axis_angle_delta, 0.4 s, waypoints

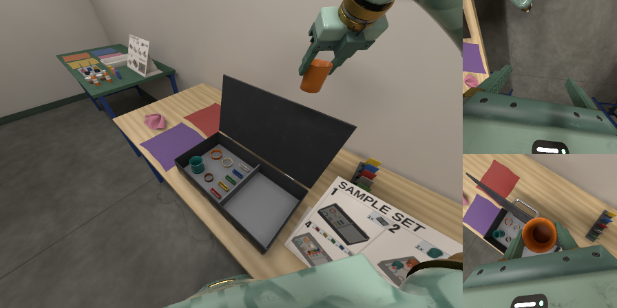R 489 -308 468, 49 -9 -87, -17 -98 1, 59. L 279 578 570, 0 0 -100, -47 88 0, 110. Base. Head -12 48. Camera 130 -16 610, 65 -14 -74, -21 -98 0

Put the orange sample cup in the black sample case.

right position: 4.8 14.6 -5.0; rotation: 0.03 -0.02 1.00 8.2; gripper: 5.3
left position: 0.0 0.0 0.0; rotation: -0.98 0.00 -0.20 0.1
base: 0.0 0.0 0.0
